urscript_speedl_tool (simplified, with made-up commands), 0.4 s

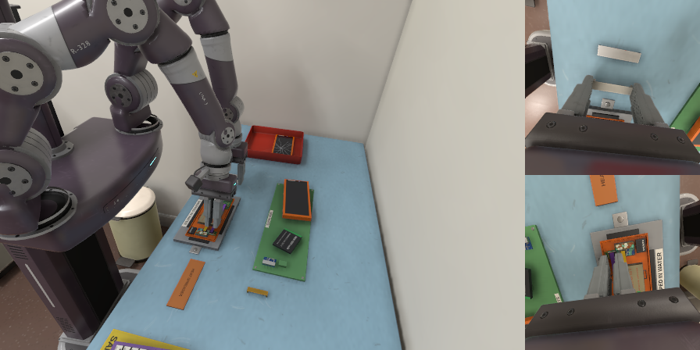R -89 496 498, -4 97 -25, -98 1 20, 10. L -67 510 704, 0 100 0, 98 0 -21, 59. Base. Camera 540, 4 57 82, 100 -7 0

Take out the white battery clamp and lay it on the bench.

right: speedl(in_tool([-0.008, -0.003, 0.030, 0.00, 0.00, 0.00]), a=5)
right: rq_move(227)
left: speedl(in_tool([-0.003, 0.001, 0.035, 0.00, 0.00, 0.00]), a=5)
left: rq_move(122)
set_base([0.000, 0.000, 0.000])
